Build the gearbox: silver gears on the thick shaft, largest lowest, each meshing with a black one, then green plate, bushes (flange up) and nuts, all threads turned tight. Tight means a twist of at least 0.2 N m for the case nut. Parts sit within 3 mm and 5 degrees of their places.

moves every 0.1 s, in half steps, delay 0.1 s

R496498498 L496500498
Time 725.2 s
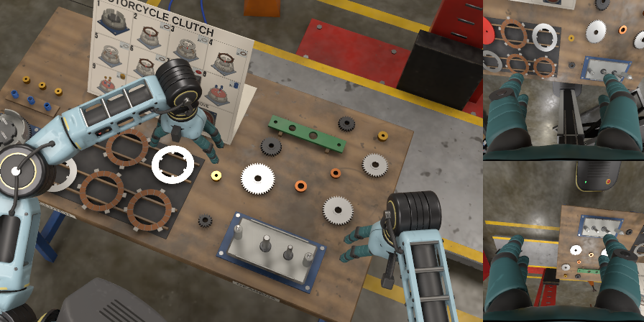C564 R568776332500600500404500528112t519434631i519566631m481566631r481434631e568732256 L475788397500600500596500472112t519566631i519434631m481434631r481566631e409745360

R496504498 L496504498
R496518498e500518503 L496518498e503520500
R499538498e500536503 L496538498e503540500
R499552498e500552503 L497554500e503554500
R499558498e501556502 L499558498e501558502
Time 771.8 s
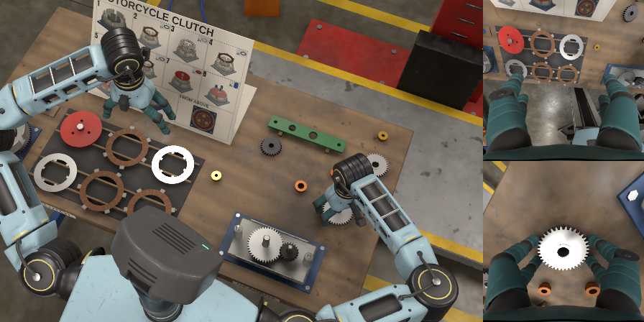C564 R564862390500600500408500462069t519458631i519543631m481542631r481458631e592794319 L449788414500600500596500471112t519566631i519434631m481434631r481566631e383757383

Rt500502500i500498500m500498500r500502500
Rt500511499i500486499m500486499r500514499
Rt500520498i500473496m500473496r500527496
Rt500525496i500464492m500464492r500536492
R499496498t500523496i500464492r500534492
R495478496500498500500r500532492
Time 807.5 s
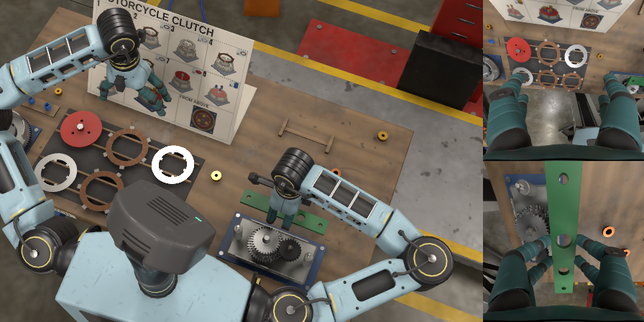C564 R529835378500600500538500592030t519477630i519524631m481523631r481477630e589785331 L447788425500600500596500471112t519566631i519434631m481434631r481566631e380757394

R498498497
B495500500
B483502500
B469504500
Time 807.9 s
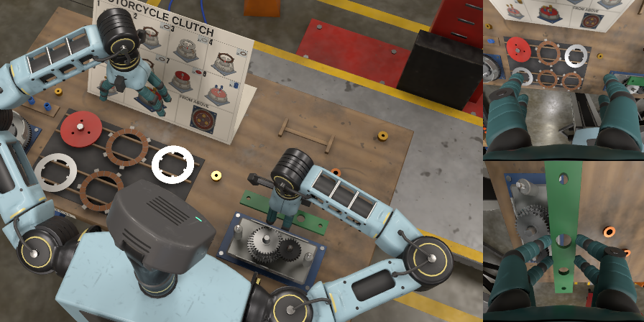C564 R529835378500600500538500593030t519477630i519524631m481523631r481477630e589785331 L447788425500600500596500471112t519566631i519434631m481434631r481566631e380757394

B461505499
B464504499
B478503500
hold
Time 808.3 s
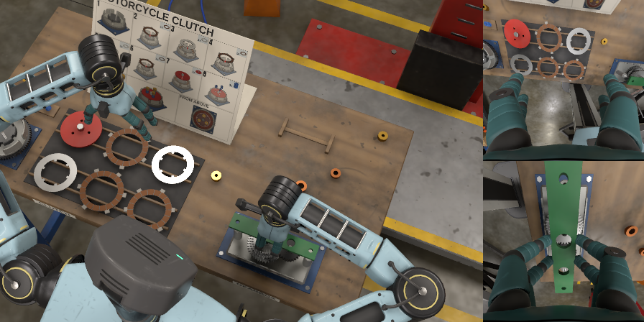C564 R523835363500600501538499593030t519477630i519524631m481523631r481477630e583785317 L440787410501600501596500471112t519566631i519434631m481434631r481566631e374757381

hold
hold
hold
hold
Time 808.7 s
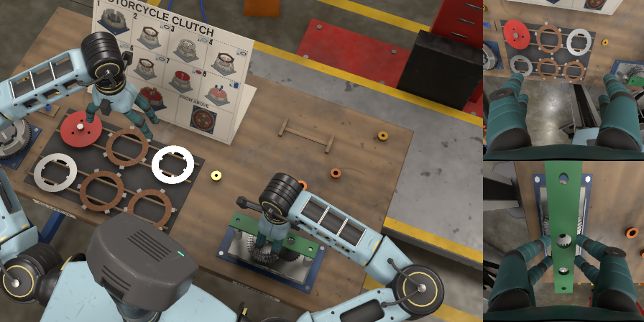C564 R523836365500600499538501593030t519477630i519524631m481523631r481477630e582785317 L441789412500600499596500471112t519566631i519434631m481434631r481566631e374757380

hold
hold
hold
R502508506
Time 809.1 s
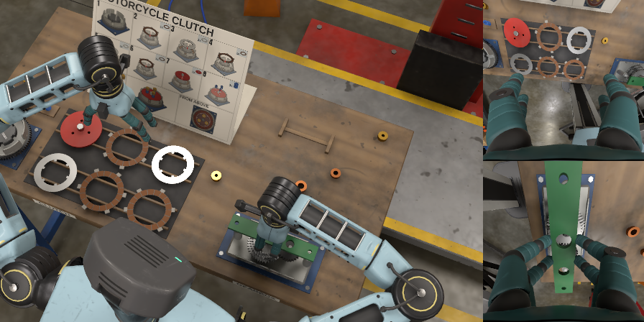C564 R522835363500600500538500593030t519477630i519524631m481523631r481477630e582785316 L440788410500600500596500471112t519566631i519434631m481434631r481566631e374757379

R502514503
R502516503
R502514503t500514496i500475490
hold
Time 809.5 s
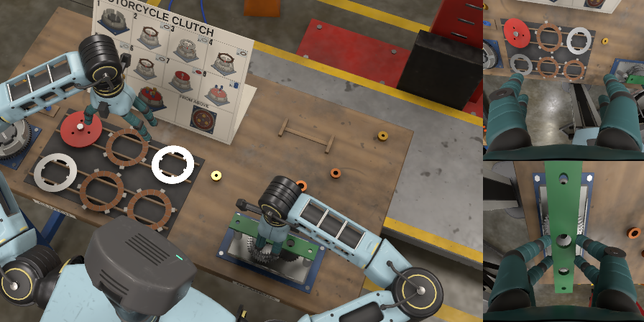C564 R523837364500600500538500593030t519477630i519524631m481523631r481477630e582786317 L440788410500600500596500471112t519566631i519434631m481434631r481566631e374757379

hold
hold
hold
hold
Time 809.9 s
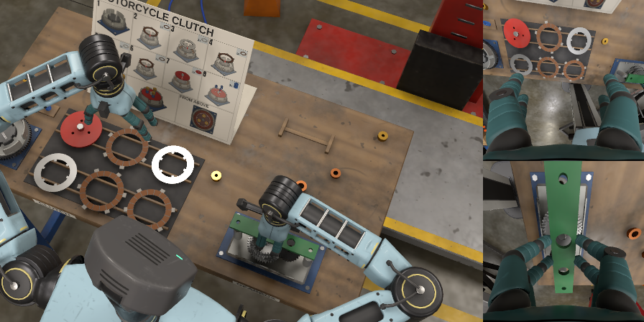C564 R523838365500600500538500593030t519477630i519523631m481523631r481477630e582787317 L440788411500600500596500471112t519566631i519434631m481434631r481566631e374757380

hold
hold
R498510497
R498520494
R497528492
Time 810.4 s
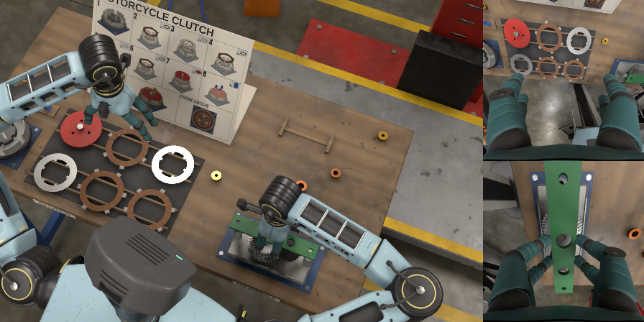C564 R523838365500600500538500593030t519477630i519523631m481523631r481477630e582787317 L440788410500600500596500471112t519566631i519434631m481434631r481566631e374757380

R499528496
R499526498
R499524498
R499516498
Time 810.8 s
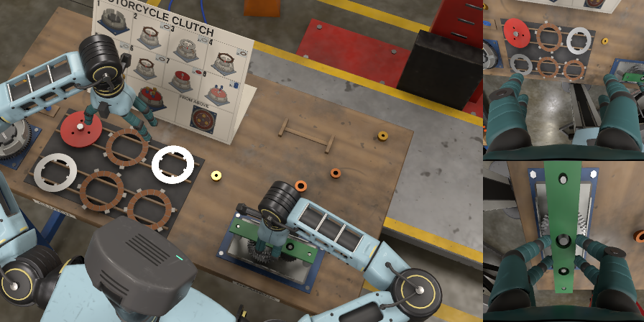C564 R523843364500600500538500593030t519477630i519523631m481523631r481477630e582789316 L440788410500600500596500471112t519566631i519434631m481434631r481566631e374757380

Rt500511497i500481493m500482493r500517494 L498498497
Rt500504499i500494498m500494498r500506498
R499504498t500499500i500501500m500501500r500499500
R499502498t500496500i500503500m500503500r500497500
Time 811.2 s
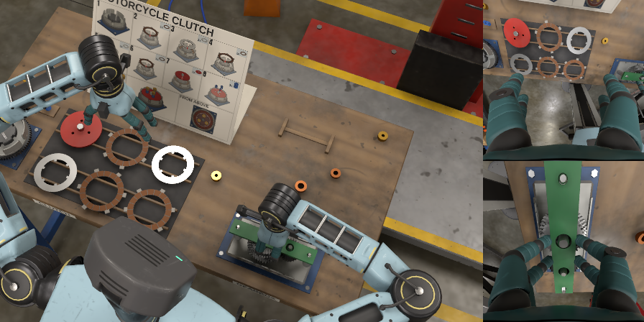C564 R523845364500600500538500593031t518477630i519524630m481524631r481476630e582789316 L440788410500600500596500471112t519566631i519434631m481434631r481566631e374757380

R499500498t500495500i500505500m500504500r500495500
hold
Ri500504501
Rt500497501i500503501r500499500
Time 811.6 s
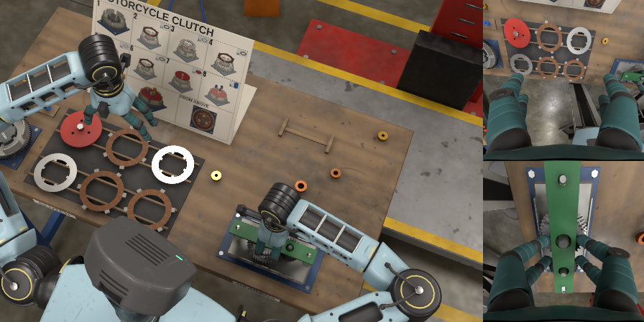C564 R523845364500600500538500593039t518473630i519527630m481528631r481472630e582789316 L440788410500600500596500471112t519566631i519434631m481434631r481566631e374757379

Ri500503501m500501500
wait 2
R500478500t500499500
R502458503500506500500t500503500i500498500m500497500r500503500
R513454518500528500500t500506499i500490498m500491499r500508499
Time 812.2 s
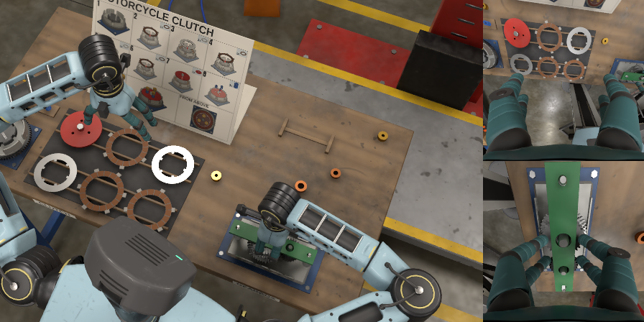C564 R523843364500600500538500593043t518470631i519530631m481529631r481471630e582789316 L440788410500600500596500471112t519566631i519434631m481434631r481566631e374757379

R526466533500554500500t500512497i500481495m500482495r500518496
R537484548500574500500t500503500i500496500m500496500r500504500
R541496554500584500500t500498501i500504501m500504501r500496501
R544504557500588500500e496498515
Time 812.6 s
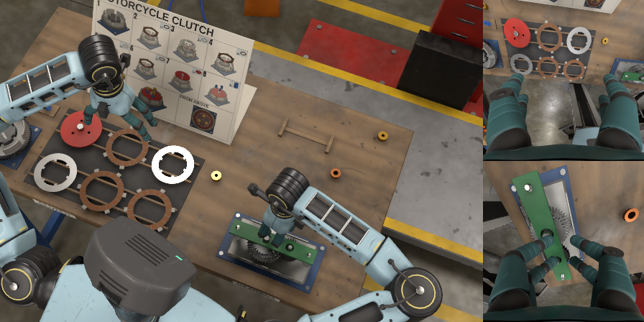C564 R527838370500600500565501576023t518479630i519518629m481518629r481482629e582787317 L440788410500600500596500471112t519566631i519434631m481434631r481566631e374757379

R544506557500588500500e494498516
R542506559502588499500e493498517
R542508559502588499500e492502520
R542508559502588499500e490502524
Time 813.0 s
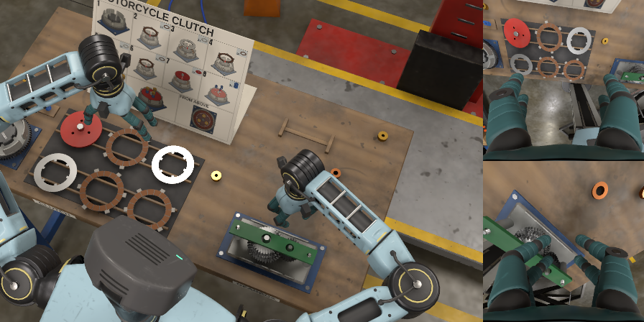C564 R535839380499600499594501533034t518475631i519525631m481525631r481475631e581787319 L440788410500600500596500471112t519566631i519434631m481434631r481566631e374757379

R544508557502590499500e489502523
R544508557500590497500e487500527
R544510557500590497500
R544512557500588497500
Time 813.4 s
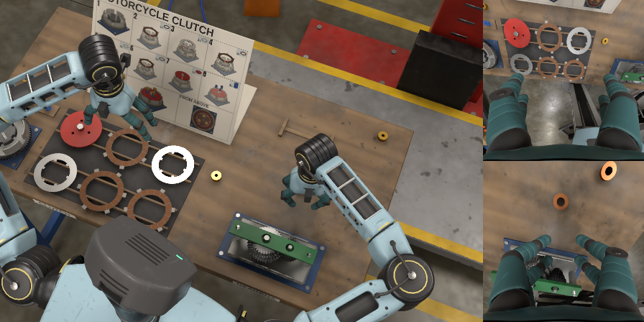C564 R542841390499600499598501481035t518475631i519525631m481525631r481474631e579787323 L440788410500600500596500471112t519566631i519434631m481434631r481566631e374757379

R544516557503588498500
R544522557503588498500
R544528557503590498500
R542532559502590499500
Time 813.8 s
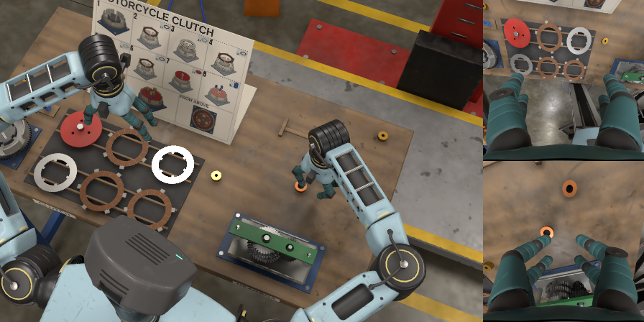C564 R550844401499600499575500434035t518475631i519525631m481525631r481474631e577788328 L440788410500600500596500471112t519566631i519434631m481434631r481566631e374757379

R541532557502588499500
R537528552502580499500
R534526544500570497500
R523520533500552497500
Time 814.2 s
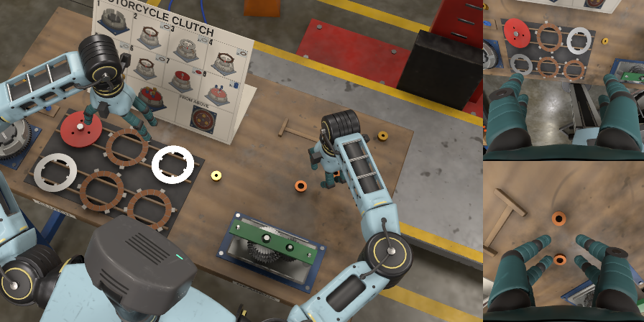C564 R556849409499600499539499408035t518475631i519525631m481525631r481474631e572791335 L440788410500600500596500471112t519566631i519434631m481434631r481566631e374757379

R515514521502536499500
R508506511503518498500
hold
hold
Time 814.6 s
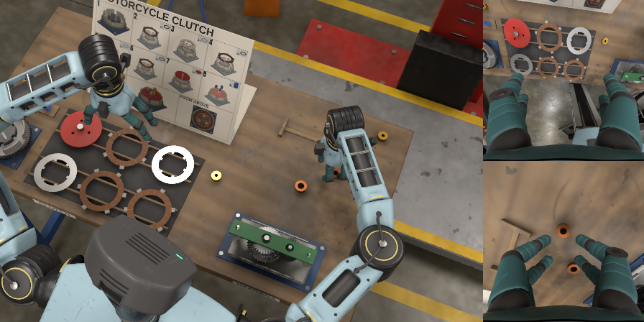C564 R560852414499600499514499401035t518475631i519525631m481525631r481474631e569792338 L440788410500600500596500471112t519566631i519434631m481434631r481566631e374757379

hold
R499500498500500500500
hold
hold
R499498496
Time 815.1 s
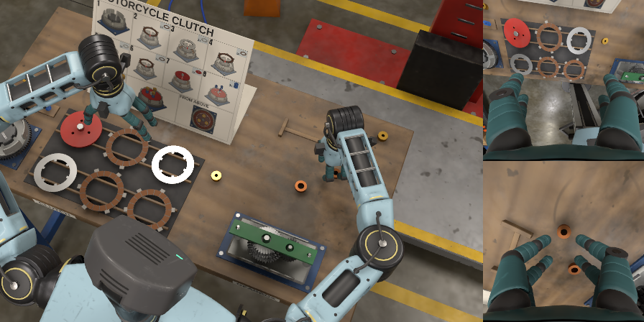C564 R560852415500600500513500401035t518475631i519525631m481525631r481474631e569792338 L440788410500600500596500471112t519566631i519434631m481434631r481566631e374757379

hold
hold
hold
R498518497
R497538495
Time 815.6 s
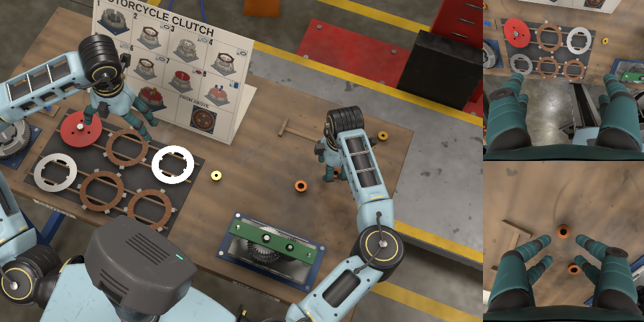C564 R560852414500600500513500401035t518475631i519525631m481525631r481474631e569792338 L440788410500600500596500471112t519566631i519434631m481434631r481566631e374757379

R497550495
R498548497
R499532498
R499516498502500499500
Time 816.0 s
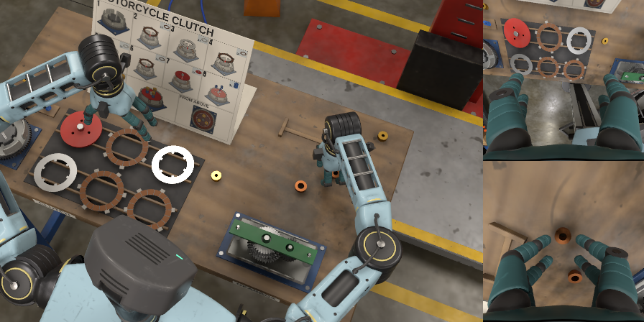C564 R560858414500600499513499401035t518475631i519525631m481525631r481474631e568795338 L440788410500600500596500471112t519566631i519434631m481434631r481566631e374757379

hold
Rt500505500i500496500m500496500r500504500
hold
Rm500496500
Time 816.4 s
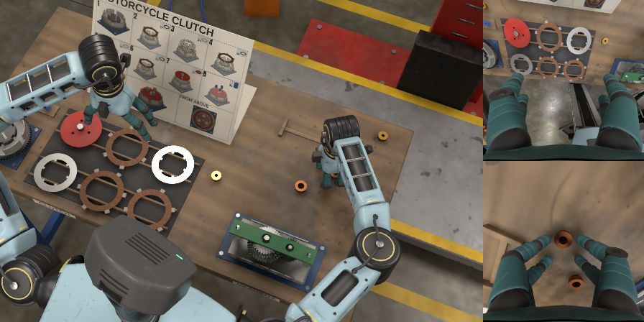C564 R560861414500600500513500401034t518475631i519525631m481525631r481475631e568796338 L440788410500600500596500471112t519566631i519434631m481434631r481566631e374757379

Rt500505500i500496500m500496500r500504500
Rt500505500i500496500m500496500r500504500
Rm500496500
Rt500499500i500501500m500496500r500504500
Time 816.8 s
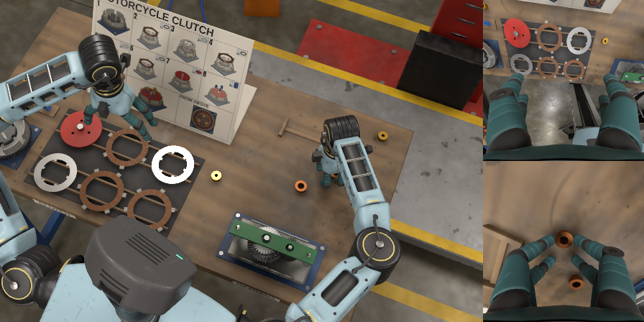C564 R560861414500600500513500401023t518482631i519521631m481519631r481480631e568796338 L440788410500600500596500471112t519566631i519434631m481434631r481566631e374757379

Rm500496500r500504500
Rm500496501
Rm500496500r500504500
Rm500496500r500504500
Rm500495500
